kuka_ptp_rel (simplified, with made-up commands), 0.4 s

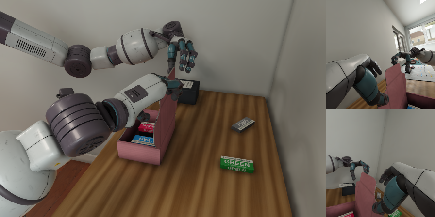R joints 62 26 -23 97 77 -47 -10, 823 -31 241, 19 69 -69, 69 40 60, 70, tips 21 12 154, 30 103 155, 6 103 155. L joints 73 24 -7 63 99 -84 -45, 866 216 240, -6 -72 -69, -50 62 -60, 70, tips 21 -13 153, 29 -103 155, 5 -103 154. Torso joints 438. Base. Camera 889 -539 534, -9 85 -51, 100 9 -1

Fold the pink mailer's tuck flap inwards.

R: PTP_REL {A1 2.85, A2 -3.54, A3 -3.61, A4 -3.42, A5 3.70, A6 0.48, A7 -15.12}
R: GRIP(70.5)
L: PTP_REL {A1 -1.19, A2 -3.11, A3 -0.69, A4 3.19, A5 0.39, A6 -1.07, A7 -10.00}
L: GRIP(70.3)
